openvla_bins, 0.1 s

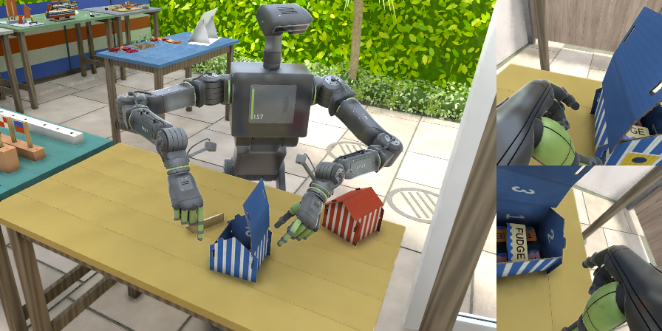R -149 151 1115, -8 85 52, 46 49 -74, 71, tips 15 -12 123, 15 105 124, 6 44 74, -10 40 66, -21 39 60. L 86 182 1144, -71 66 25, -3 -39 92, 49, tips 15 -3 125, 15 -91 126, 6 -44 74, -10 -40 66, -21 -39 60. Base. Camera 1578, 5 -89 -46

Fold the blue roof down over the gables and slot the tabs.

114 122 137 128 128 128 189 128 128 128 128 128 128 128 128 128 128 128 128 128 128 128 126 118 117 122 136 122 130 128 128 128 128 128 128 128 128 128 128 128 128 128 128 128 128 128 128
